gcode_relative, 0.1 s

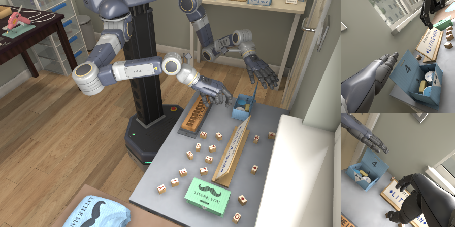R 567 -110 136, 21 15 -97, 78 56 26, 60, tips 15 9 124, 24 84 126, 6 84 125, -10 40 66, -21 39 59. L 578 123 91, 39 -18 -91, -83 37 -42, 29, tips 56 -104 74, 26 -143 96, 4 -153 102, -18 -144 98, -40 -123 86. Base. Camera 1027 -681 779, -58 44 -69, 64 76 -6

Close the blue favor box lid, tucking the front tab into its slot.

T1 G91 G1 X0.0 Y0.0 Z0.0 A0.0 B0.0 C0.0 S59.5
T2 G91 G1 X-1.0 Y-1.0 Z-7.0 A0.1 B0.1 C-0.4 S29.3
